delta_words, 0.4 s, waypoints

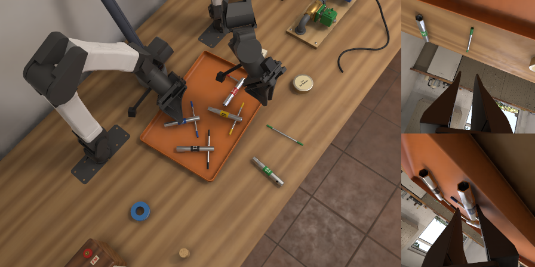R -150 923 444, 66 61 -43, -15 67 72, 25. L 105 846 454, 53 65 -55, 59 18 78, 22. Camera 947, -8 92 39, 100 9 0

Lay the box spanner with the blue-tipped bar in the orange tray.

R right 3 up 20 away 14 tipaway 2 cw 1 tipright 1 open 3 L right 0 tipaway 0
